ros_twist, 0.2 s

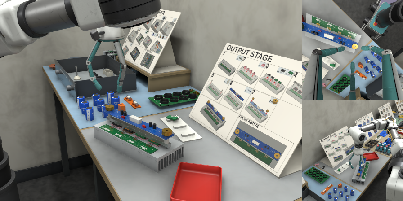R 374 -213 946, 0 0 -100, -1 100 0, 65, tips 0 -37 200, 35 20 200, -35 20 200. Base. Camera -59 -1003 1246, 55 75 -36, 80 -59 0

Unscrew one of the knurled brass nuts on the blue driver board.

twist: {linear: {x: -0.028, y: 0.016, z: -0.069}, angular: {x: 0.00, y: 0.00, z: 0.00}}
gripper: {position: 0.045}
thumb: {thumb_x: 0.000, thumb_y: 0.025, thumb_z: 0.000}
index: {index_x: -0.032, index_y: -0.016, index_z: 0.000}
middle: {middle_x: 0.032, middle_y: -0.016, middle_z: 0.000}
cmd_vel: {linear: {x: 0.000, y: 0.000}, angular: {z: 0.00}}
